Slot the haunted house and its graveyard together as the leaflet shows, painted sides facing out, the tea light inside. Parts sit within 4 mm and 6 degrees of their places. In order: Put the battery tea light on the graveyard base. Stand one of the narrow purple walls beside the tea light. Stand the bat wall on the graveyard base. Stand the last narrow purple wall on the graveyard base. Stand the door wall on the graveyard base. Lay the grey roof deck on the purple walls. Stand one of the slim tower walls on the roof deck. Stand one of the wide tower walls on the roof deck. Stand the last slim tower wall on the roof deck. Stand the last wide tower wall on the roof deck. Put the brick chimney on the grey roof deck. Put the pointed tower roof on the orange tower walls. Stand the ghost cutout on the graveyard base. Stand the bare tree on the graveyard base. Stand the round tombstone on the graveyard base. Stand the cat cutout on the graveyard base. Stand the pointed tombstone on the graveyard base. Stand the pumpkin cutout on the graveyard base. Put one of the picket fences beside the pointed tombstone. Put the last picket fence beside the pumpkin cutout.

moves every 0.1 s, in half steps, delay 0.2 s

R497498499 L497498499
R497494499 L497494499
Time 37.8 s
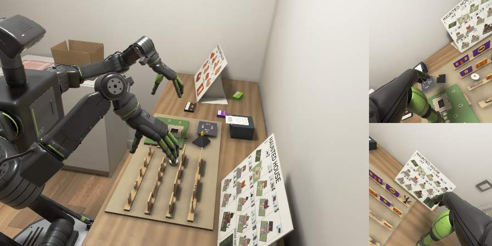C531 R486620408499600500600501492096t515488623i521606624m504606625r487607622l472604602e416610362 L489632532500600500400500508096t515512623i521394624m504394625r487393622l472396602e425623587

R497482499e501484502 L497482499e502484499
R497466499e501470502 L497466499e502470499
R498454501e502460503 L498452501e503460498
R498454501e502460503 L498452501e504462495
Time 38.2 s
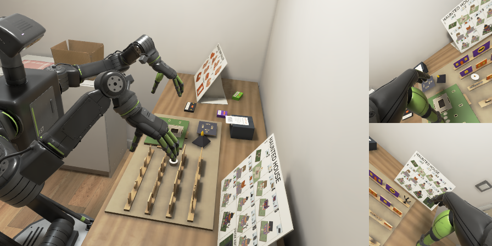C531 R486616408499600500600501492096t515488623i521606624m504606625r487607622l472604602e416607362 L489629532500600500400500508096t515512623i521394624m504394625r487393622l472396602e426620587

R497460499e501464502 L497460499e503466498
R497466499e502468499 L497466499e500468500
R497462499e502464499 L497462499e500462500
R497456499e500458500 L497456499e500456500
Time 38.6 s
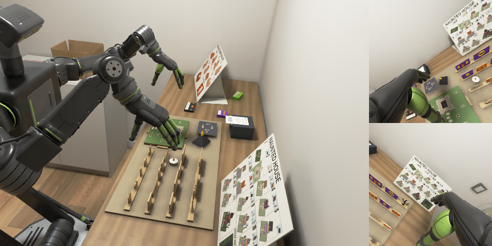C531 R486607408499600500600501492096t515488623i521606624m504606625r487607622l472604602e416598363 L489619532500600500400500508096t515512623i521394624m504394625r487393622l472396602e426612586

R497456499e501458502 L497458499e500458500
R497460499e501462502 L498460501e500462500
R498464501e501466502 L498464501e502466499
R498468501e503470501 L497468499e502470499
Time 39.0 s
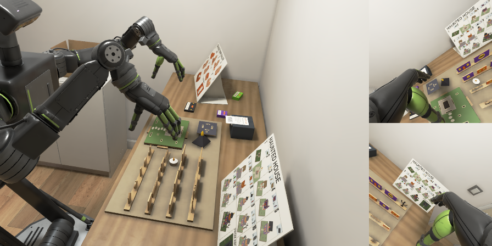C531 R486598408499600500600501492096t515488623i521606624m504606625r487607622l472604602e416589363 L489610532500600500400500508096t515512623i521394624m504394625r487393622l472396602e426603587

R497468499e502468499 L497468499e500468500
R497470499e498466497 L497470499e498466501
R497482499 L497482499e500478500
hold
